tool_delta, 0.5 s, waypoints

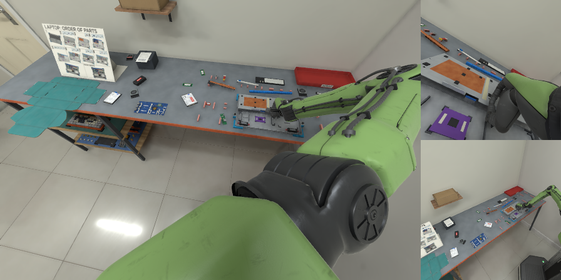R 341 605 543, 0 98 22, 29 -21 93, 0, tips 17 40 106, 19 52 108, 6 45 63, -10 43 56. Base. Camera 629, 0 86 52, 100 0 0

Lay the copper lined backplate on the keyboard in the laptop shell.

R500497514500500500500t504520487i505480481m500500501r500500500 B500500500
